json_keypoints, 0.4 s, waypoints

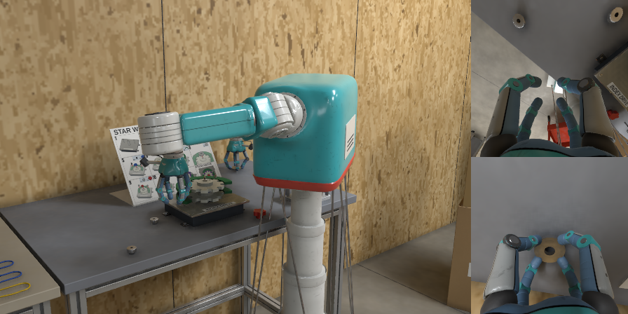R 447 -550 865, -1 -1 -100, 89 46 -1, 38, tips 0 -25 122, 25 0 122, 0 27 122, -26 0 122. L 332 270 1000, -1 0 -100, 82 -57 -1, 38, tips 0 25 123, 26 0 123, 0 -26 123, -25 0 123. Base. Camera -331 1521 1494, 34 -90 -25, -94 -35 0
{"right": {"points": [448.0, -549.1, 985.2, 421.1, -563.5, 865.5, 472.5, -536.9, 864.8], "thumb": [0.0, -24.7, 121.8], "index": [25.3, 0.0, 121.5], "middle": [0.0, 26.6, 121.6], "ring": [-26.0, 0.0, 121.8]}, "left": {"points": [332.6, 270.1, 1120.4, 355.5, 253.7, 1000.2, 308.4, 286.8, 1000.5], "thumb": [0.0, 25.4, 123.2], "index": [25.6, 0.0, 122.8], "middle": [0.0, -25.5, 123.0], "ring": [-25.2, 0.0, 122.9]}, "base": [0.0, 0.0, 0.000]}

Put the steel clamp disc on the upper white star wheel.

{"right": {"points": [448.4, -548.8, 1002.2, 428.0, -559.8, 882.5, 466.5, -539.9, 882.0], "thumb": [0.0, 2.9, 105.5], "index": [-11.5, 0.0, 96.4], "middle": [0.0, -11.8, 96.2], "ring": [11.9, 0.0, 95.7]}, "left": {"points": [332.5, 270.4, 1120.4, 355.5, 254.0, 1000.3, 308.3, 287.1, 1000.6], "thumb": [0.0, 25.6, 123.2], "middle": [0.0, -26.0, 123.0], "ring": [-25.6, 0.0, 123.0]}, "base": [0.0, 0.0, 0.001]}
